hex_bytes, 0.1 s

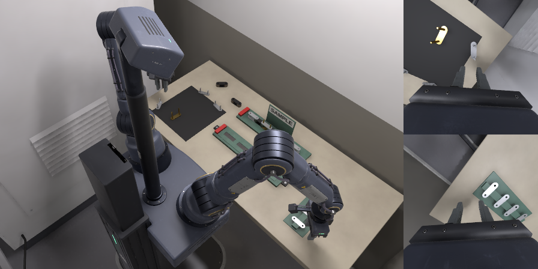R 380 1149 500, 0 100 0, 1 0 100, 38. L -165 1138 1170, 0 100 0, -94 0 35, 26. Base. Camera 1225, 1 78 62, 100 -1 0

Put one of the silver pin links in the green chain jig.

7FF80A802800800800A8B80D8298677FD7E67CCC33800800800
